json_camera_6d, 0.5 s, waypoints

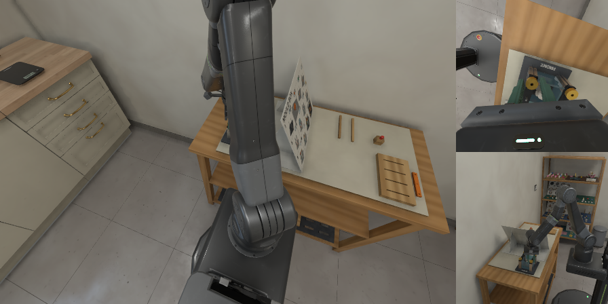R 10 -125 820, 0 57 82, -1 -82 57, 32. Base. Camera 728, 0 -57 -82
{"arm": {"position": [0.010, -0.125, 0.820], "rotation": [-1.000, 0.005, -0.005, -0.007, -0.823, 0.568], "gripper": 0.032}, "base": [0.000, 0.000, 0.000]}

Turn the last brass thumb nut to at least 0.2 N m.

{"arm": {"position": [0.010, -0.125, 0.821], "rotation": [-0.416, 0.750, -0.514, -0.909, -0.343, 0.235], "gripper": 0.032}, "base": [0.000, 0.000, 0.000]}
